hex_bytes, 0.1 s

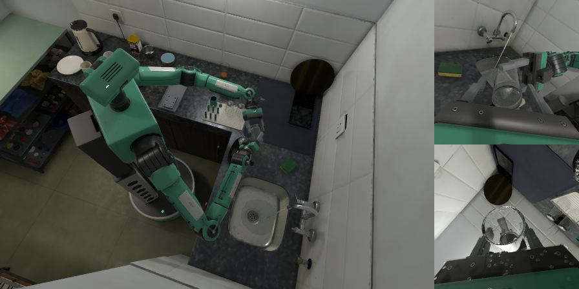R 272 1121 586, 53 20 82, -57 80 18, 59. L 266 1107 613, 21 35 -91, -90 -30 -32, 82. Base. Camera 2223, 3 91 42, 100 -4 0

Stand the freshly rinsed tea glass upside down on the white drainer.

8008008008008008008E7800800800800800800411800800800
